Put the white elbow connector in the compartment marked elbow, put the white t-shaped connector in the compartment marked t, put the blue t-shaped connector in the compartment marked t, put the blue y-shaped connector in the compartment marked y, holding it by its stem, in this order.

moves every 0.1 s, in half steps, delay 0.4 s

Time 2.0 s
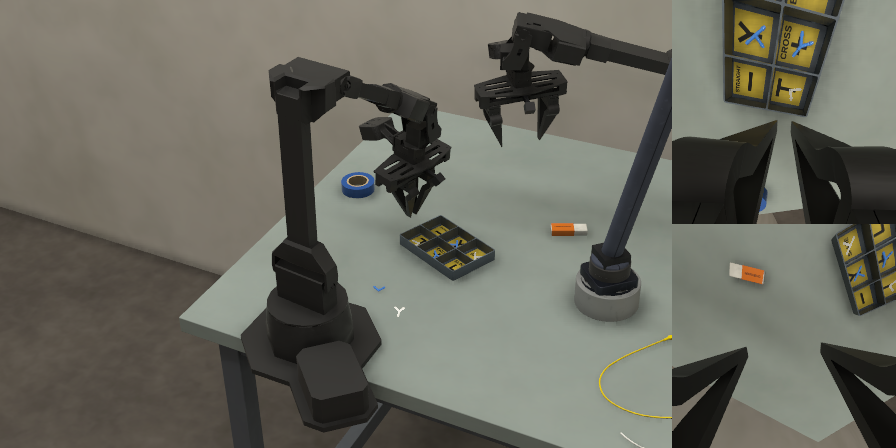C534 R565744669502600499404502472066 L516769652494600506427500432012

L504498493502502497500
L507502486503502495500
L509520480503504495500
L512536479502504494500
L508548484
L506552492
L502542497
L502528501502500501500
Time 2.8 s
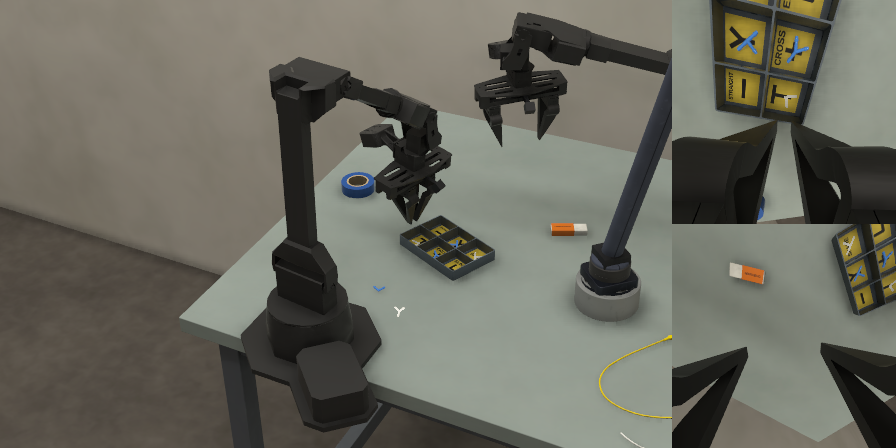C534 R565744669502600499404502472066 L516772650494600506426500433012

hold
hold
hold
hold
L502500501501502498488
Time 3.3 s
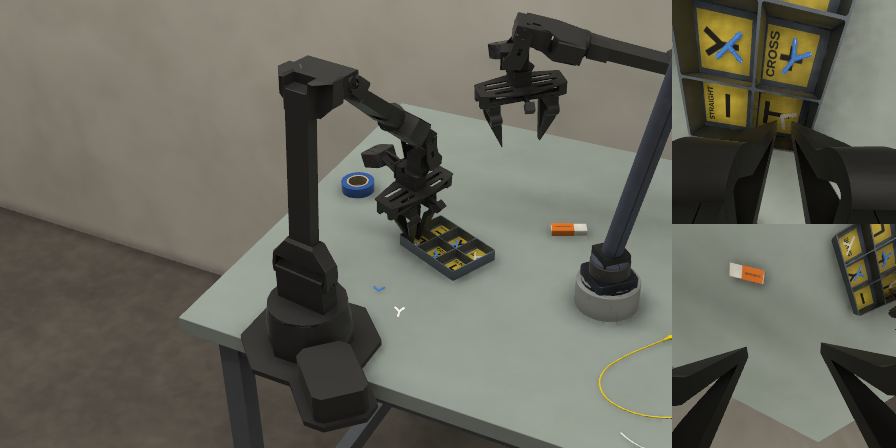C534 R565744669502600499404502472066 L517781648496600506426501433012

hold
hold
hold
hold
hold
L505478503504500498500
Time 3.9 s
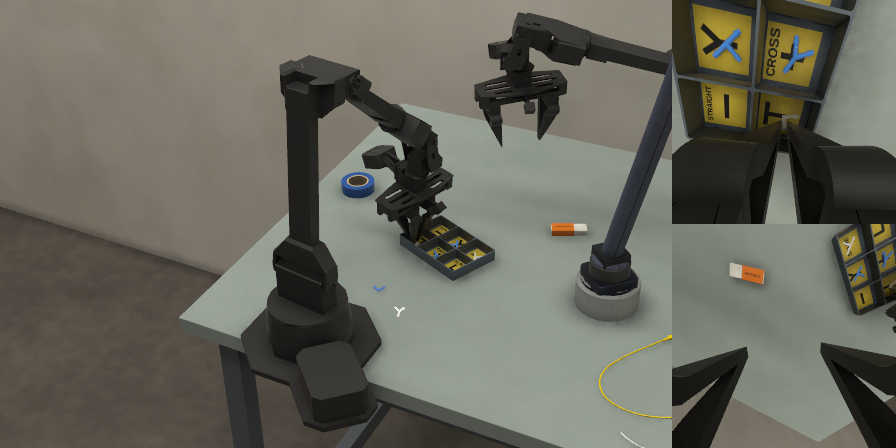C534 R565744669502600499404502472066 L517781648495600507425501434003

L509456508505502496500
L513436506506506495500
L522424500506512495500
L536440471505522496500
L553460439502532497500
L572478416502540497500
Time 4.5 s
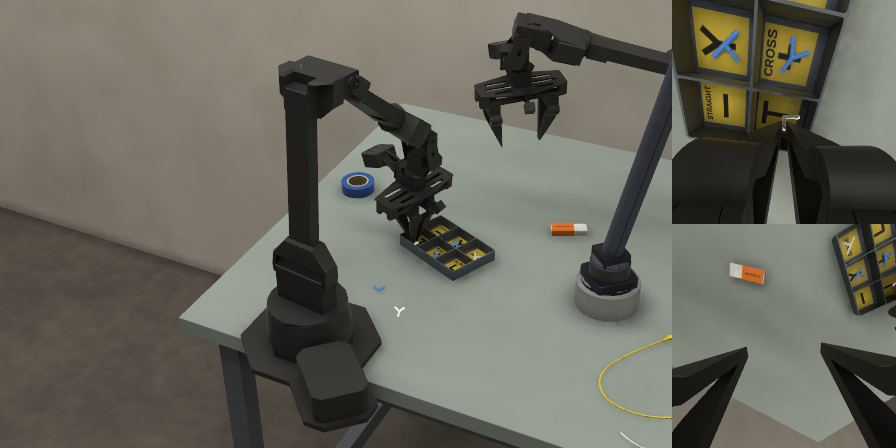C534 R565744669502600499404502472066 L517779648495600506425500434003

L575490404502544497500
L566504414501544498500
L554512435501542498500
L533512462501536498500
L518510481501528498500
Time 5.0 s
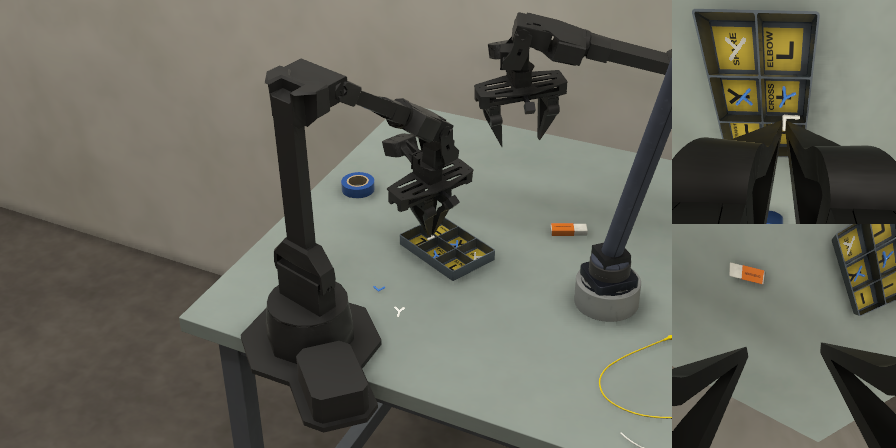C534 R565744669502600499404502472066 L525772639497600507414501449003

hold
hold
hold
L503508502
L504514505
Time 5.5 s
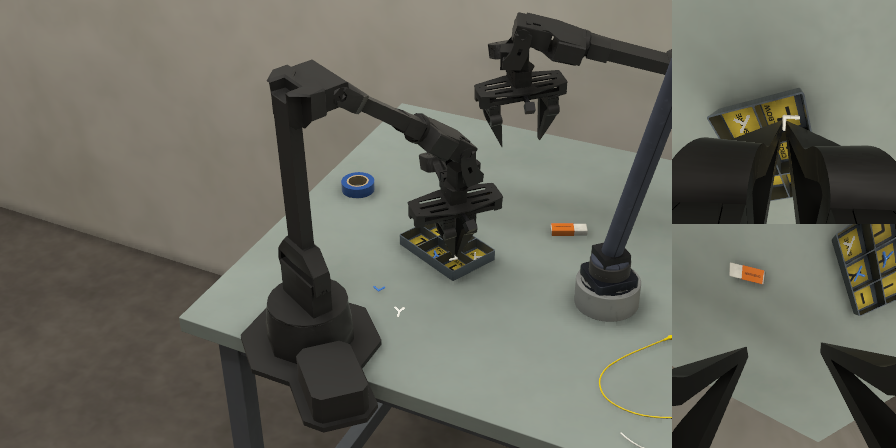C534 R565744669502600499404502472066 L533775628499600508404501473003

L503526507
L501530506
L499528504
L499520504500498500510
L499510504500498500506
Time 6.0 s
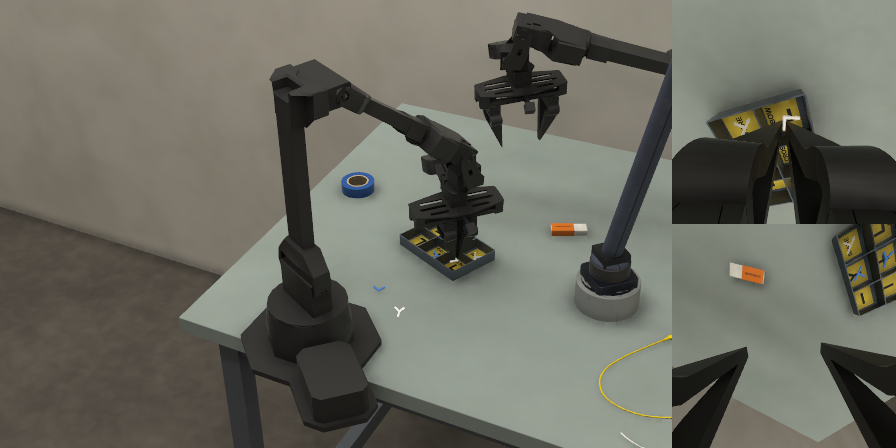C534 R565744669502600499404502472066 L534776628500600508403502474003

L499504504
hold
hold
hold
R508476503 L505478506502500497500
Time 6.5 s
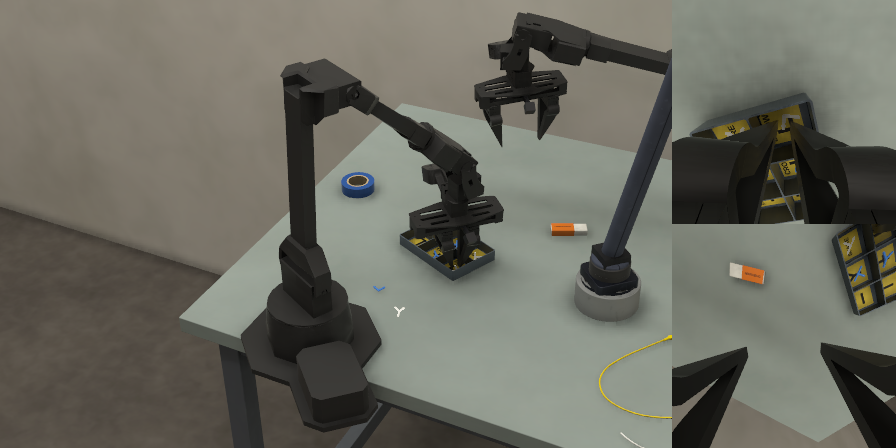C534 R565744669502600499404502472066 L534781629499600507403501474008

R520476506 L512458508503500495500
R541468514 L513438509502504494500
R561456520 L518426512498508492504
R574456526 L522440515490518493500
R577460526 L526462518485524494500
R561466520 L531478521482530495500
R541468514 L536492522479532495500
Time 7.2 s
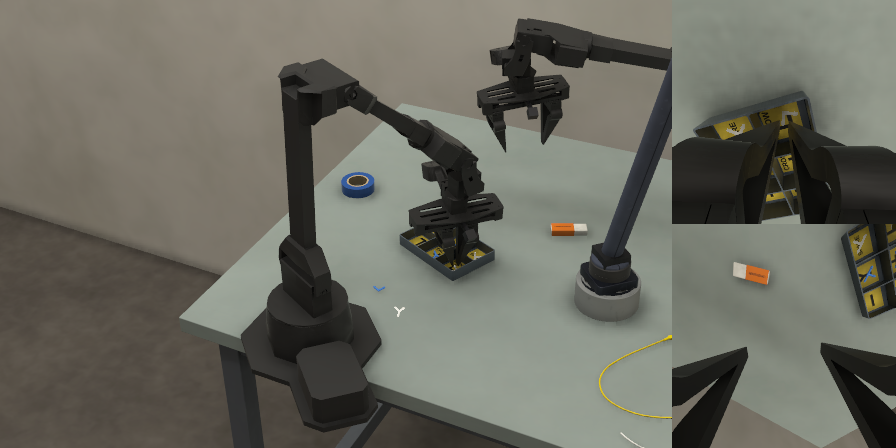C534 R568747670504600499404504472066 L534778629499600507403500475008

R522470507 L539496521478532497500
L539498521478532497500
L534502518478532497500
R503466502 L528506516479530495500
L520506513482526495500
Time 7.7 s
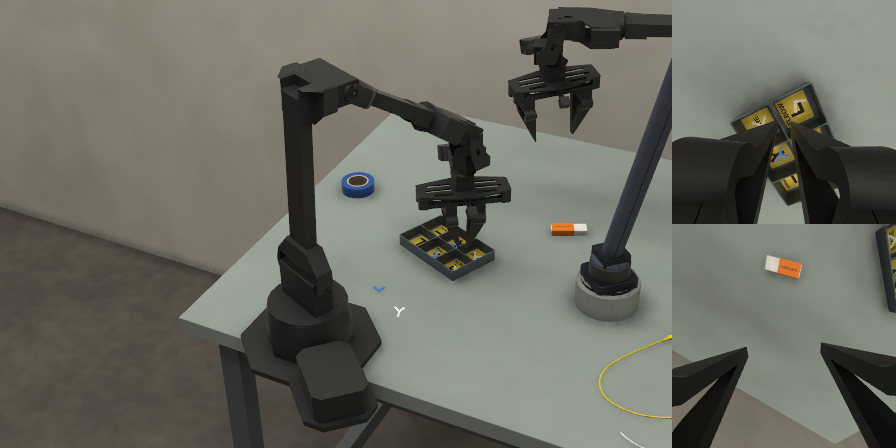C534 R581745674503600499404502472066 L538772631501600496400501494012

L513504509486518495500
L510498507492510497500
L508494506497504498500
hold
L507492507
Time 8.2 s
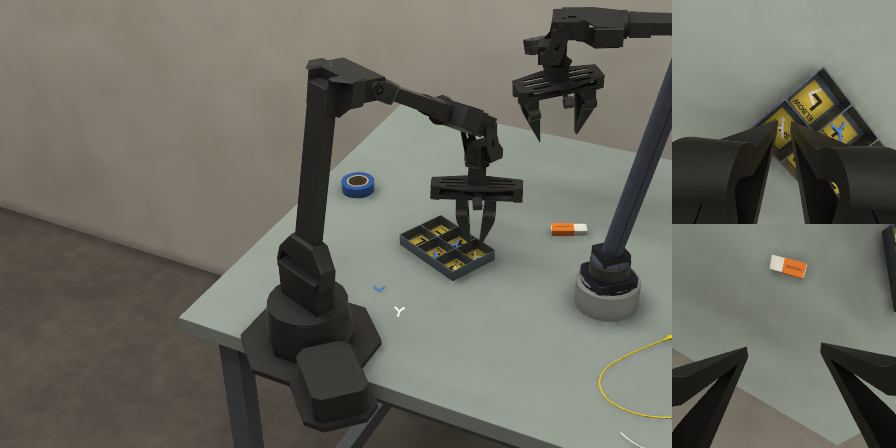C534 R582746674503600499404503472066 L543774633499598480402502517012

hold
hold
hold
L502502504
L497514501499500497500
L496524499
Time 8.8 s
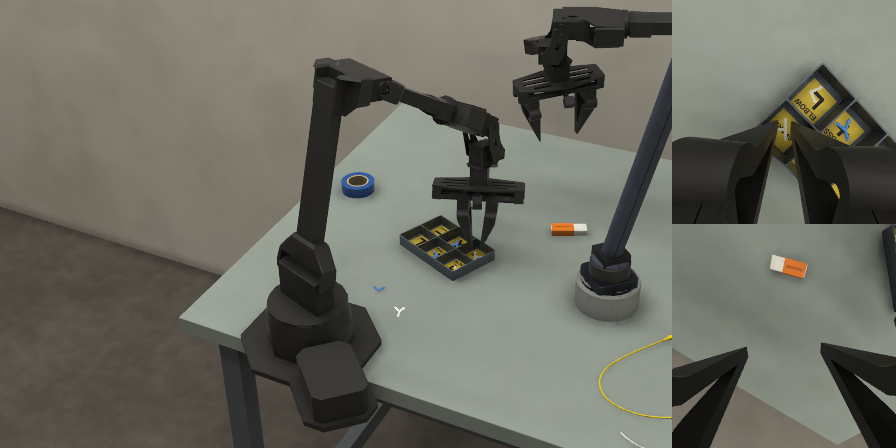C534 R582745674503600499404503472066 L543775633498597476403503522012

L496532499500500500500
L499526502
L500518500
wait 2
L502500501
L502500501500500500488
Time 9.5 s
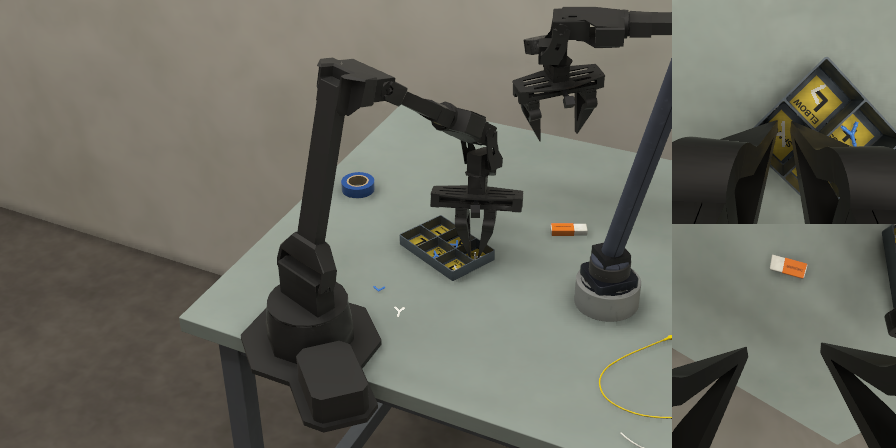C534 R582745674503600499404503472066 L543780633498597476403504522012

hold
hold
hold
hold
hold
L507478504502500497500
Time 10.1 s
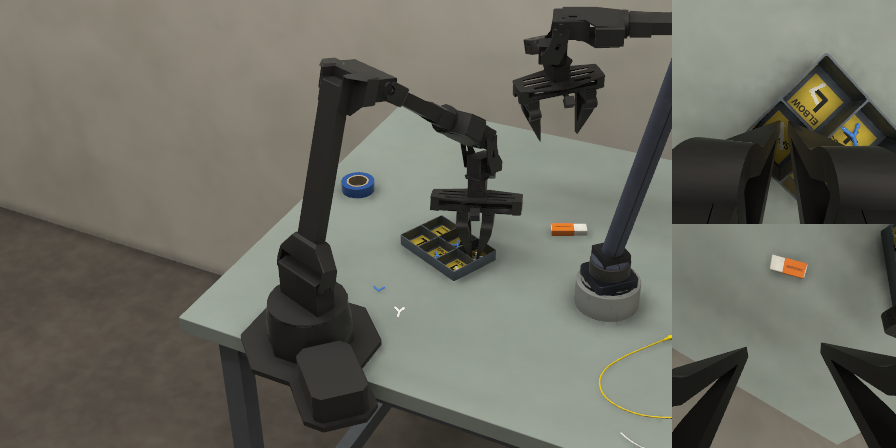C534 R582745674503600499404503472066 L542781633498597476403503522003

L509458508505500496500
L507438512506498495500
L499424519507496493500
L471434529504494493500
L438454542503492495500
L412474554504490498500
L400486558504488498500
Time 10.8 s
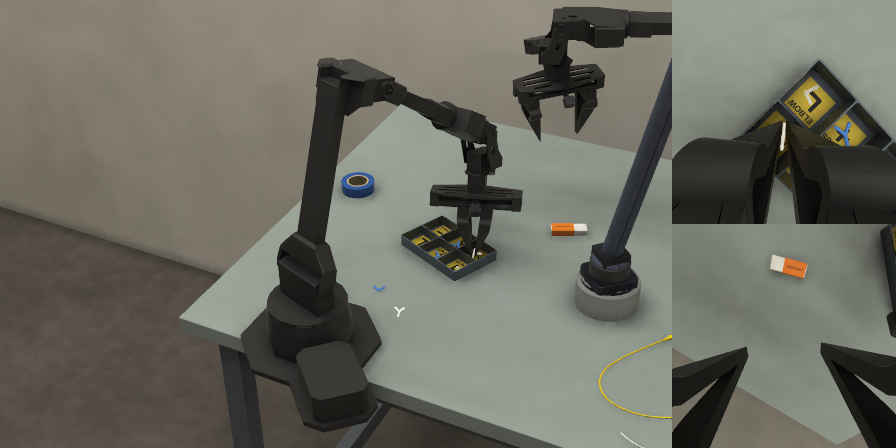C534 R582745674503600499404503472066 L542778633497597476402503522003

L413496550504488498500
L433500542505488496500
R499468502 L462506527504488498500
L483506515504490498500
L494504505
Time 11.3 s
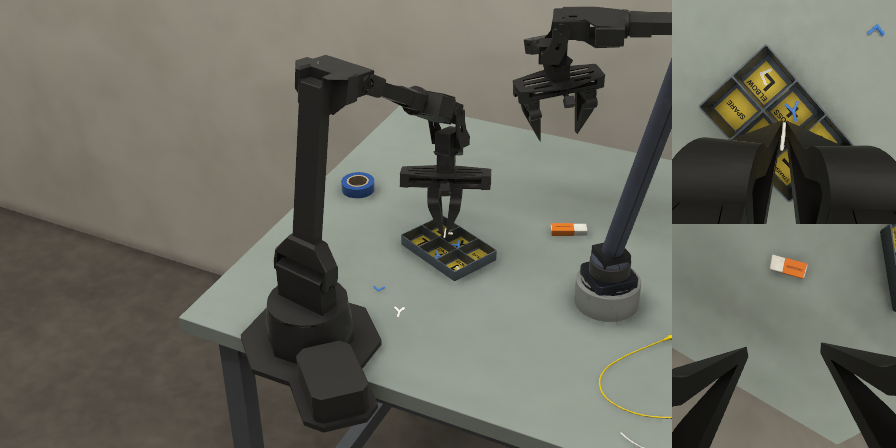C534 R582745674503600499404503472066 L528773641499597476401504517003

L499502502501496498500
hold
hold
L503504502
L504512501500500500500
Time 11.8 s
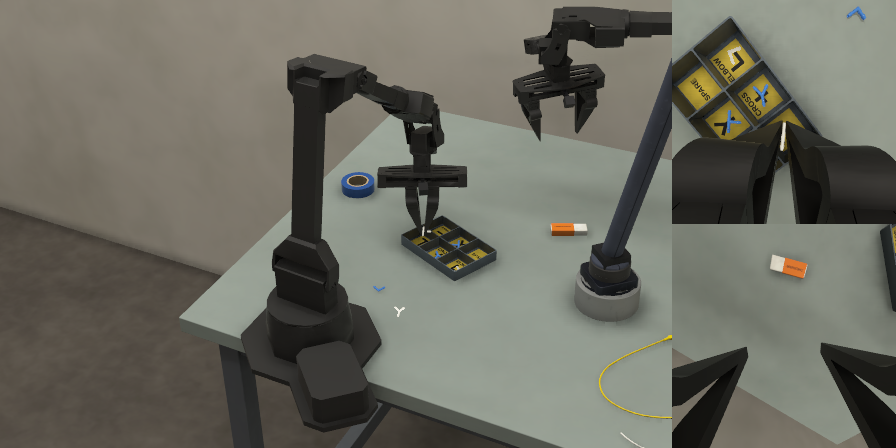C534 R582745674503600499404503472066 L521775645501597476401504510003

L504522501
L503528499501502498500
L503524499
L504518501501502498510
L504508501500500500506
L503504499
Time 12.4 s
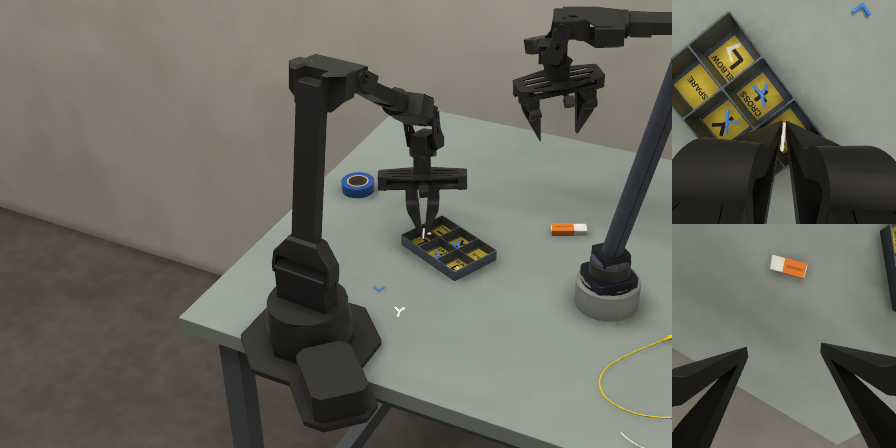C534 R582745674503600499404503472066 L522777645501597476401504510003

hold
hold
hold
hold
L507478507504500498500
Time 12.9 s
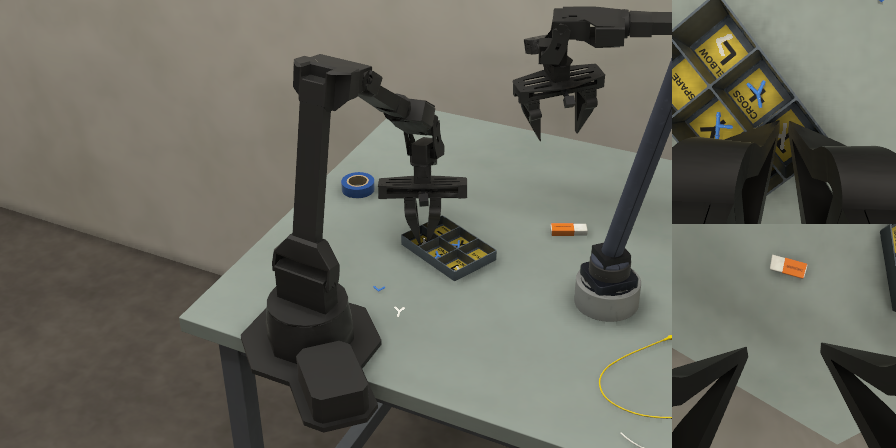C534 R582745674503600499404503472066 L522781645501597476401504510008

L509458511505500496500
L514438512
L524426511508500496504
L552442502505498496500
L579466491504496498500
L591486487
L583502488502498497500
L558506496502498497500
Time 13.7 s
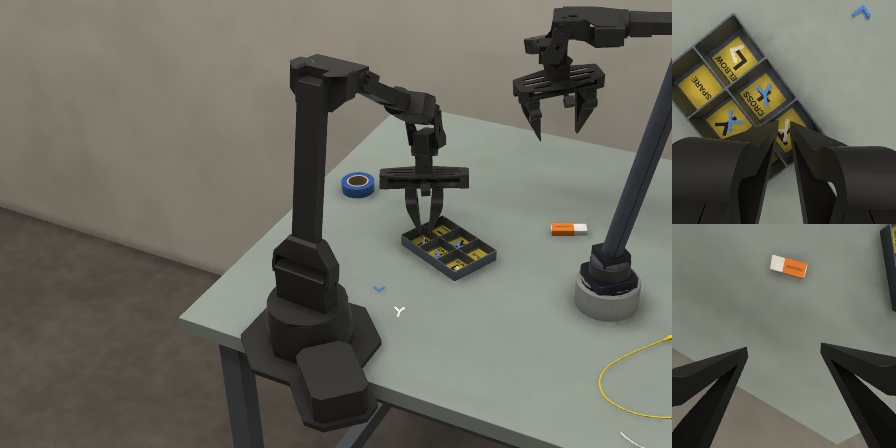C534 R582745674503600499404503472066 L523775645501597475400503509012

L535504505
hold
hold
hold
hold
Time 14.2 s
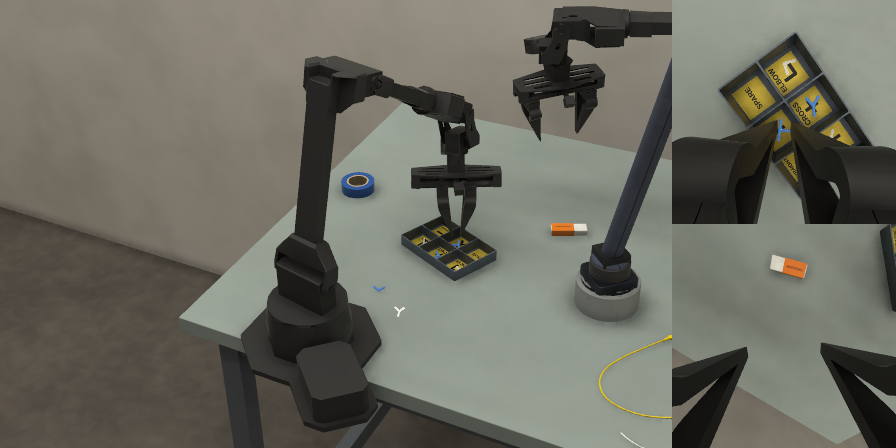C534 R582745674503600499404503472066 L536774642501597476400503507012

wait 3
L505502503502496497500
L502512501501496498500
L498526499
L497532498
L497528501
L499518502
hold
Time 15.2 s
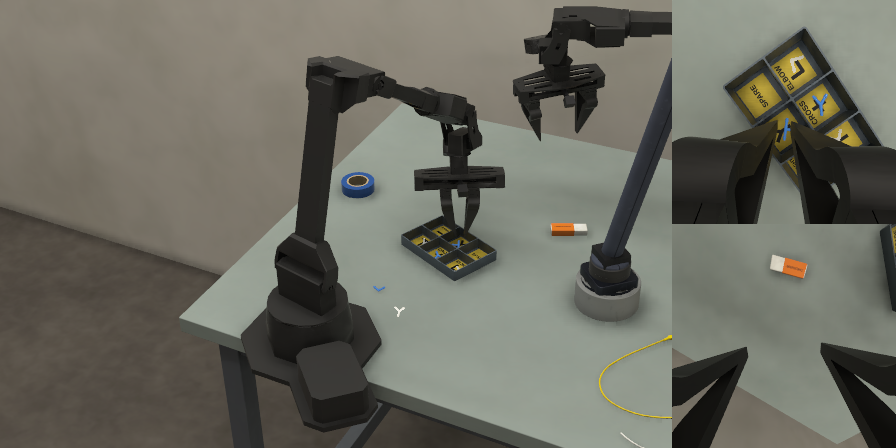C534 R582745674503600499404502472066 L537775643503597476400504506012

hold
L501500503
L501500503501500498488
hold
L501498503
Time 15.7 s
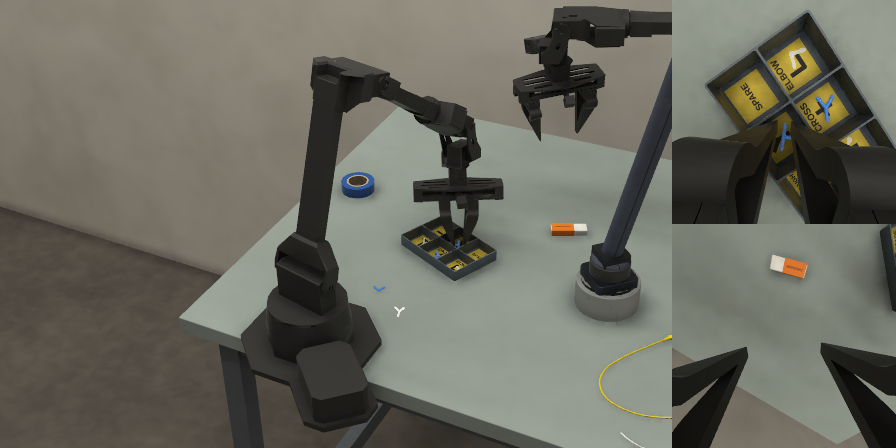C534 R582745674503600499404502472066 L537781642502597476400504505012

hold
hold
hold
L503476507504498498500
L505454511505498496500
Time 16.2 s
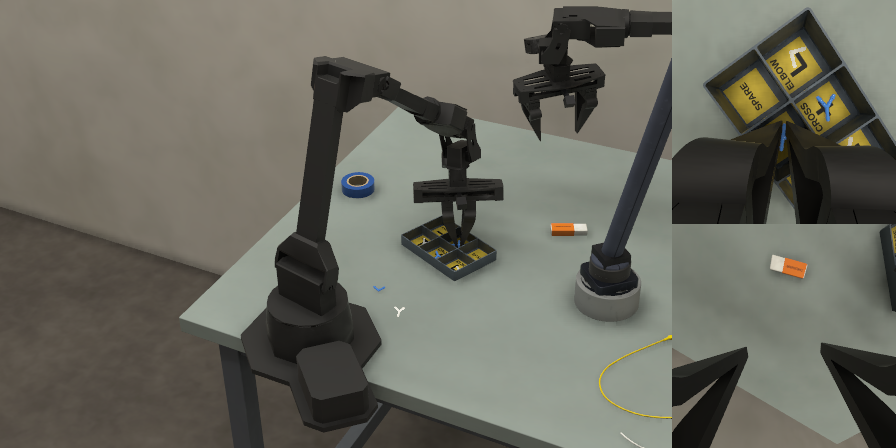C534 R582745674503600499404502472066 L537781642502597476400504506003

L502434511
L493422517
L458436520506500495500
L421460524505502496500
L404484524
L412500523504498501500
L444506515
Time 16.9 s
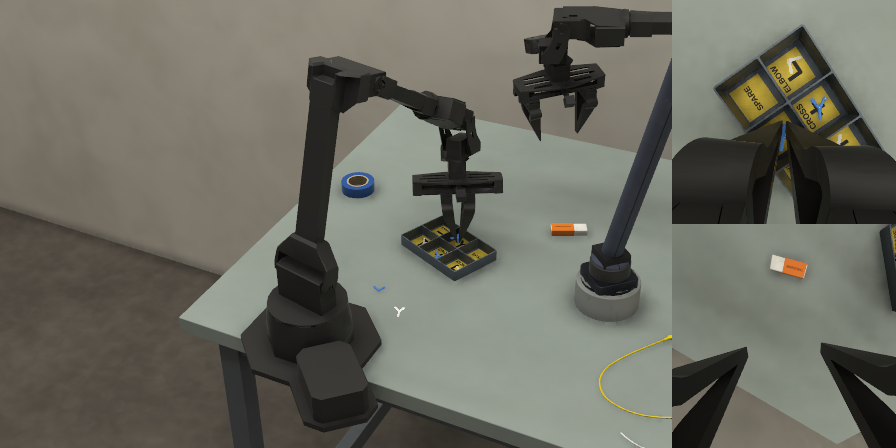C534 R582745674503600499404502472066 L536776642502597476400503505003

L470506509503498499500
L489500505
L498496503
hold
hold
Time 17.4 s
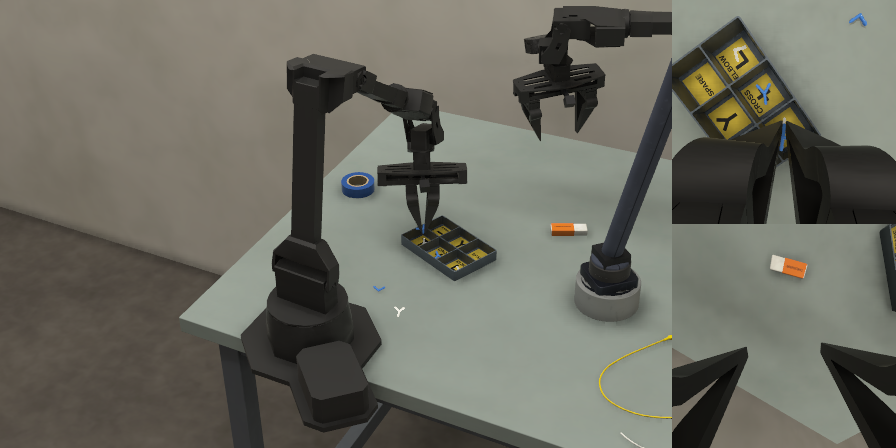C534 R582745674503600499404502472066 L521775646502597476400503506003

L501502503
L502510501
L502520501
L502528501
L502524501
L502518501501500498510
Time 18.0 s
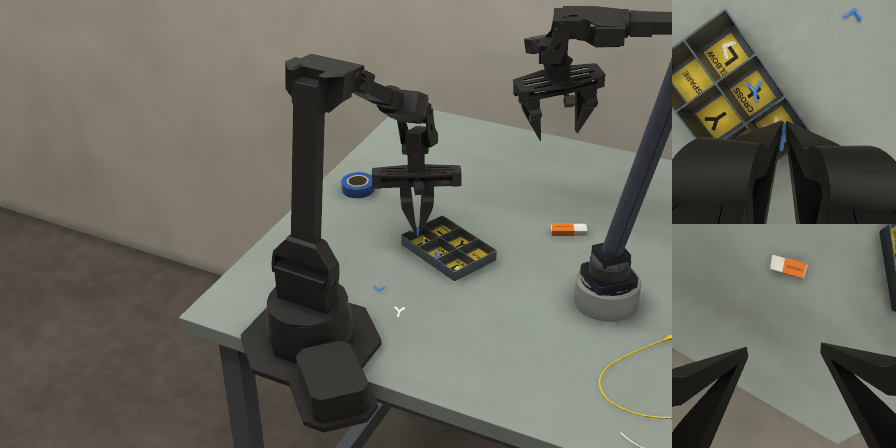C534 R582745674503600499404502472066 L519775646502597476400503505003

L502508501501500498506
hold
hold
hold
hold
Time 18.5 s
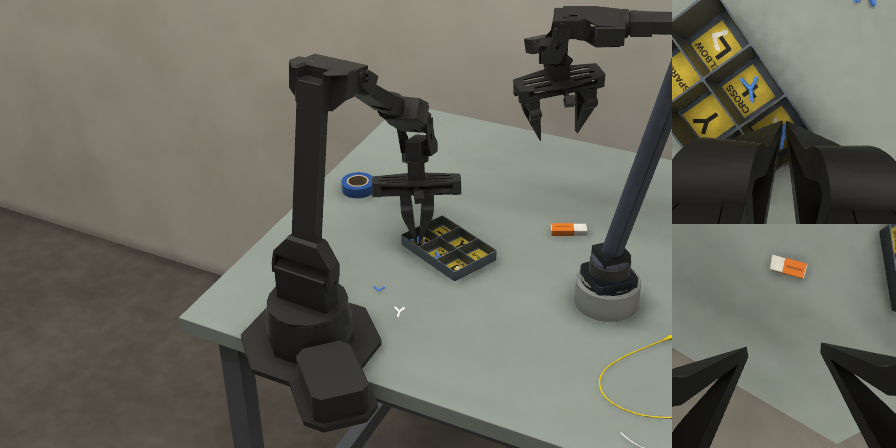C534 R582745674503600499404502472066 L519780646502597476400503505003

L503478507504500498500
L505458511507498497500
L508438510512498496500
L513426509518496495504
L521440497526494498500
L528460483532490500500
L534480472536486500500
L536490469540486498500
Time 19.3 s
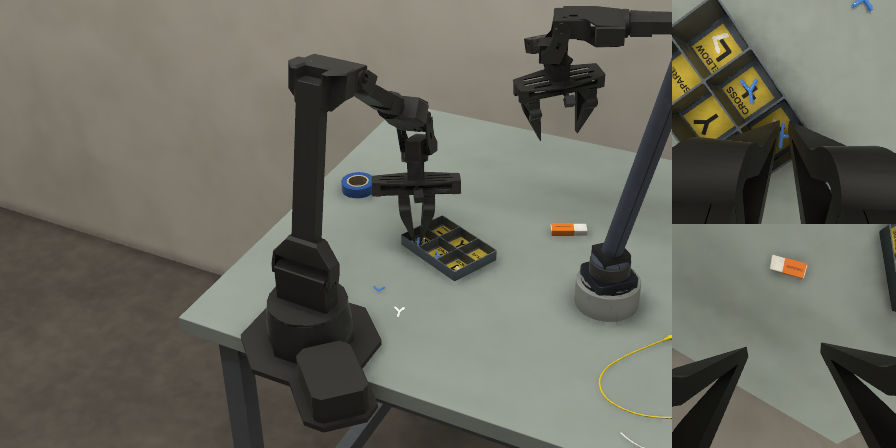C534 R582745674503600499404502472066 L519778646502597477400503505008

L533496476542486499500
L527502482542488499500
L518502491534492499500
L511498498528496497500
L506494502
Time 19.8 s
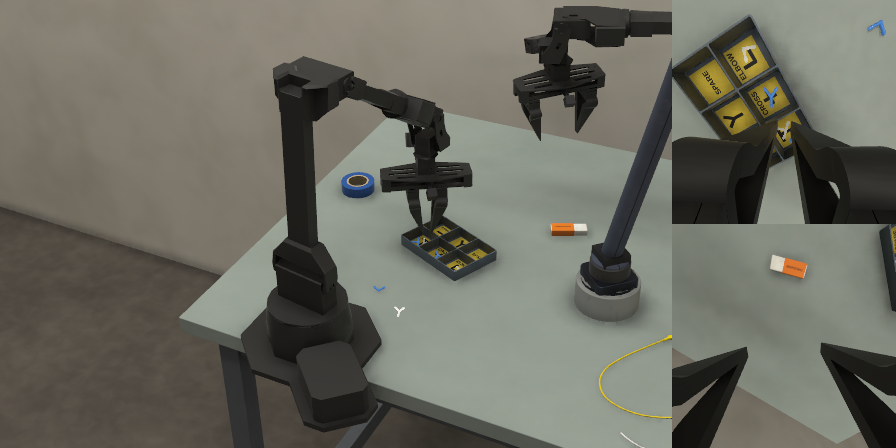C534 R582745674503600499404502472066 L524772642501600495400501495012

L505490503512500496500
hold
hold
hold
hold
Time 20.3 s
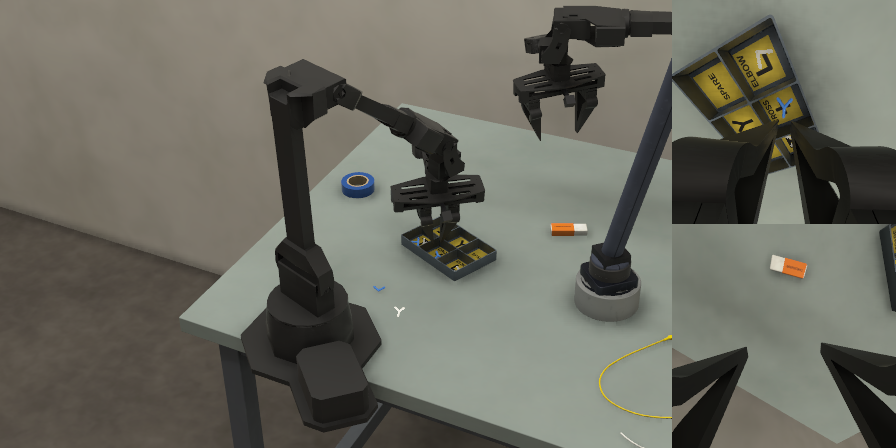C534 R582745674503600499404502472066 L527775639500599516401502488012

hold
L503500502502500497500
L503514502501500498500
L503526502500500500500
L502534501
L500528500
L500520500
hold
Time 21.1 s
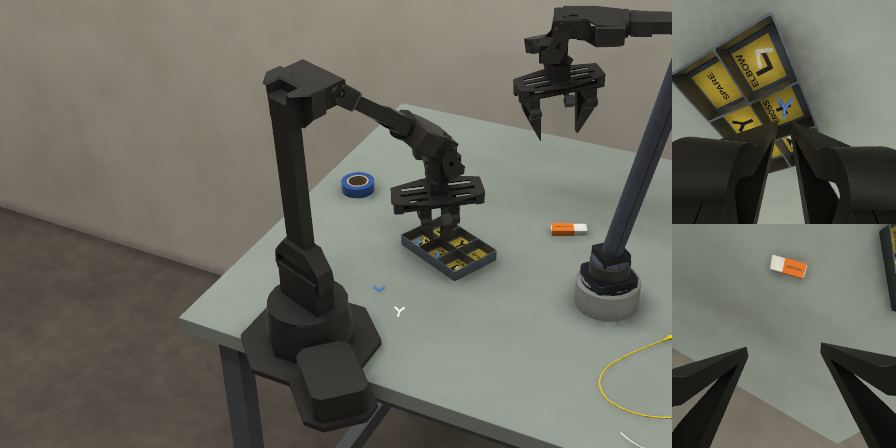C534 R582745674503600499404502472066 L527775639500598517401502488012

hold
hold
hold
L502498501503500499488
hold
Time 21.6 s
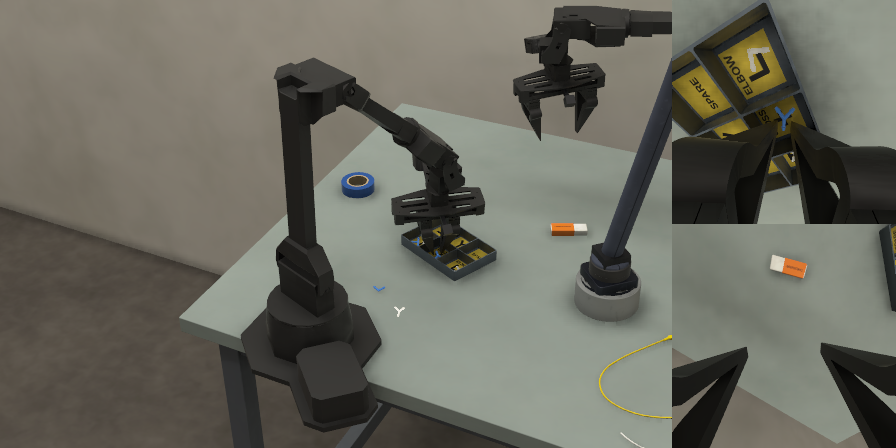C534 R582745674503600499404502472066 L527780639499599517401501488012

hold
L503498502
hold
hold
L507476504502500497500
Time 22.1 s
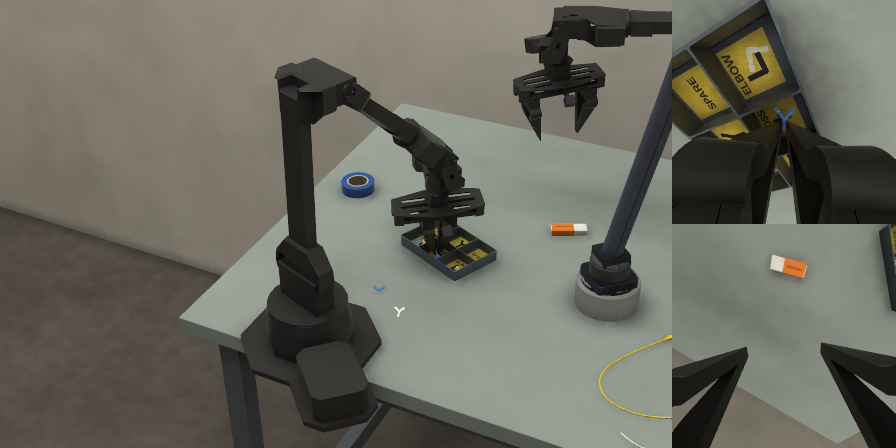C534 R582745674503600499404502472066 L527781639499599517401501487003

L512456508503500495500
L515436510
L523424516
L539442524
L555468533502502497500
L562490537
L555506533
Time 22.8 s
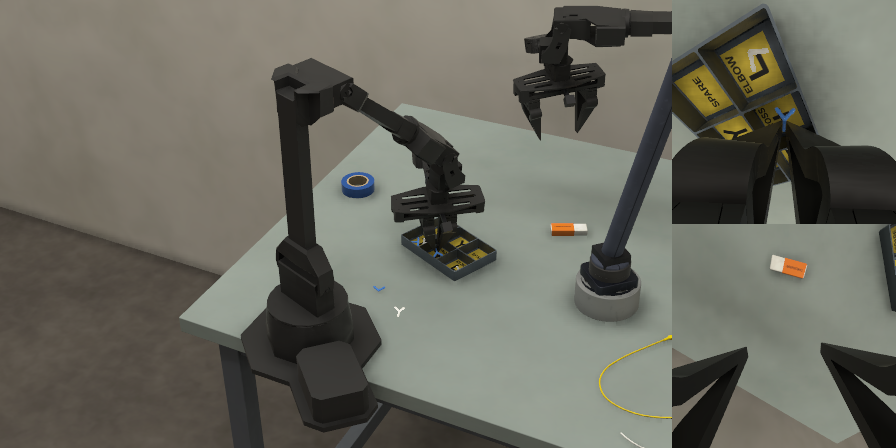C534 R582745674503600499404502472066 L527778639499599517401501488003

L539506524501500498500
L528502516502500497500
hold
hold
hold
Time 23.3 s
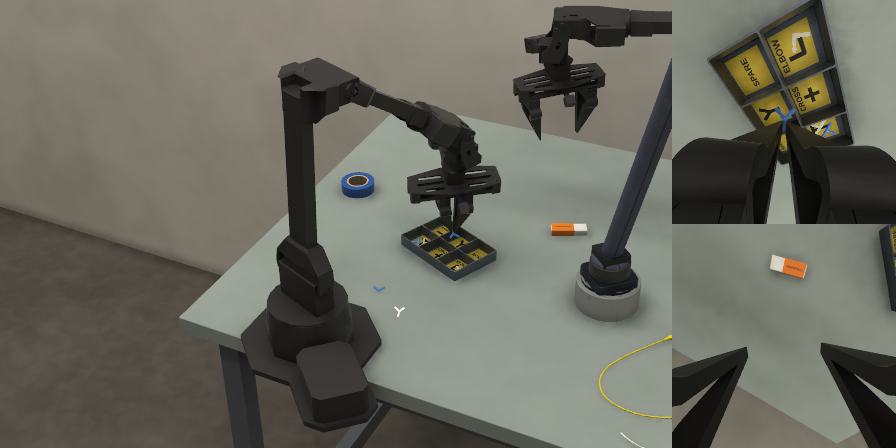C534 R582745674503600499404502472066 L534773644499599517401501488003

hold
L505502506502500497500
L499512504501500498500
L498524503
L495530504
L498526503
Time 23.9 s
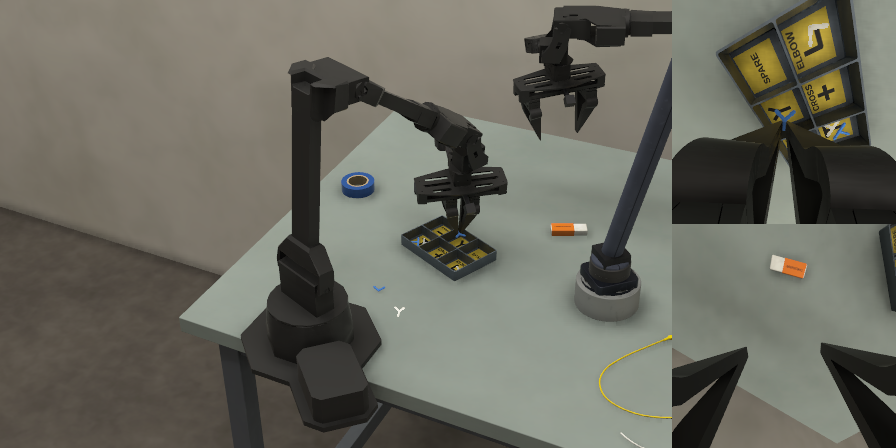C534 R582745674503600499404502472066 L536775645499599517401501488003

L499518504503498499510
L501510503503498499506
L501504503
L502500501500502500500
hold
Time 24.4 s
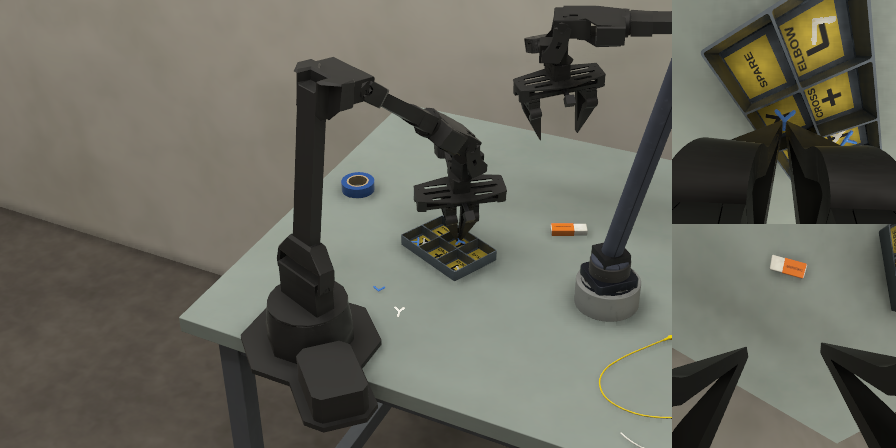C534 R582745674503600499404502472066 L536779646499599517401501488003

hold
hold
hold
hold
L505474506502500497500
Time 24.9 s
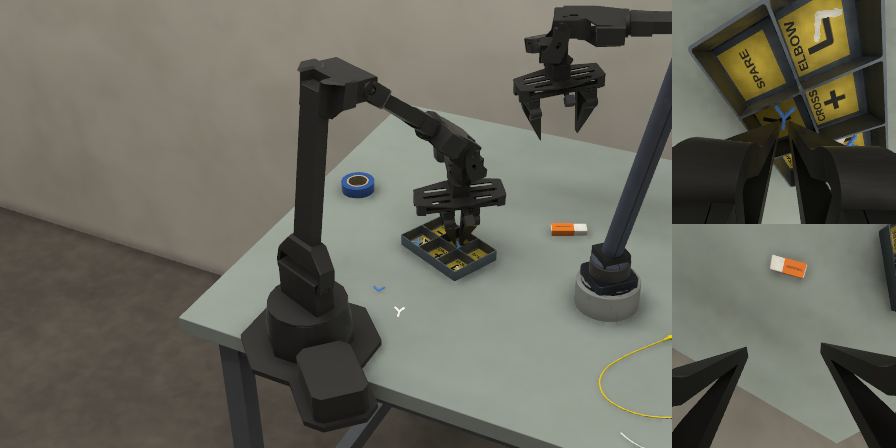C534 R582745674503600499404502472066 L536781646499599517401501488008

L509450508503500495500
L510418510
L512386511506500492540
L509370508506500492540
L505368506504500493540
L505386506506500495540
R499472502 L505410506506498495539
L505438506
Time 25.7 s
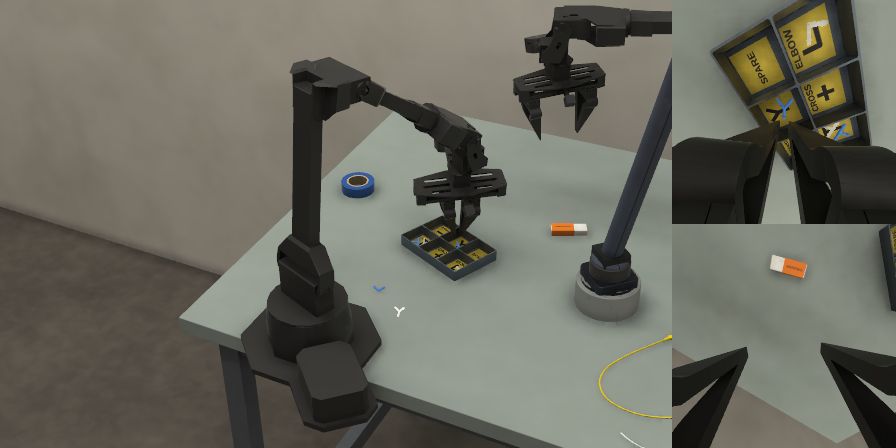C534 R582745674502600499404502472066 L536774646499599516401501488009

L507458504503500495500
hold
hold
hold
hold
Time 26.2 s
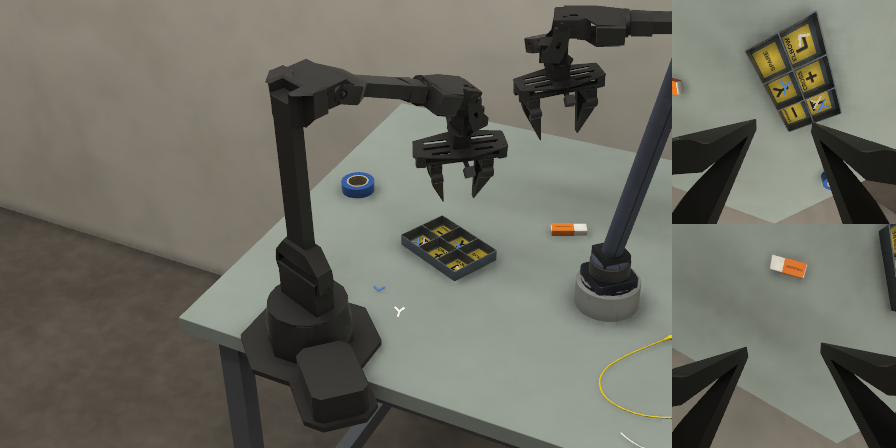C534 R582745674502600499404502472066 L536757646499599517401501488054

hold
hold
hold
hold
hold
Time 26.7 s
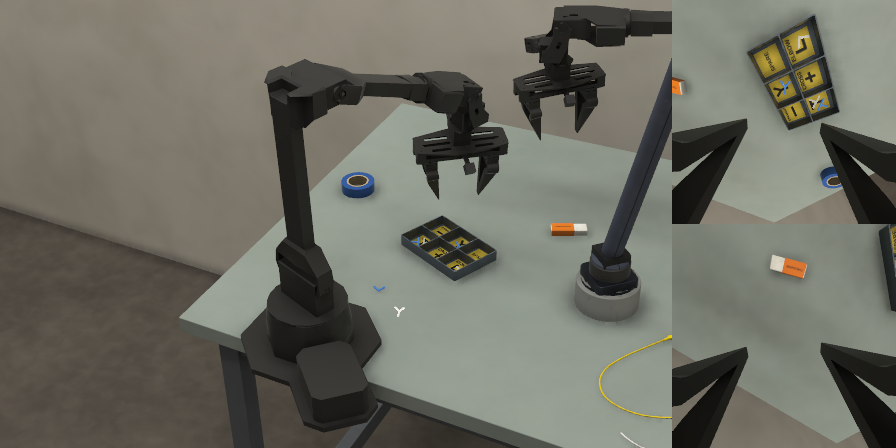C534 R582745674502600499404502472066 L536756646499599516401501488066

hold
hold
hold
hold
hold
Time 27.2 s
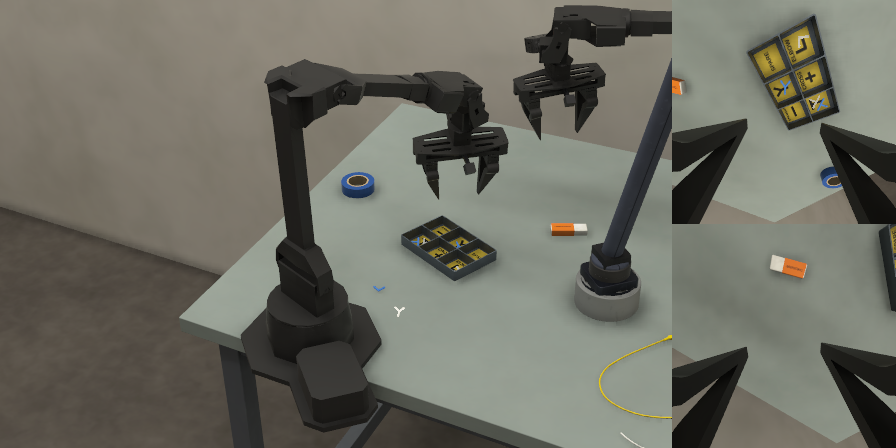C534 R582745674502600499404502472066 L536756646499599516401501488066

done
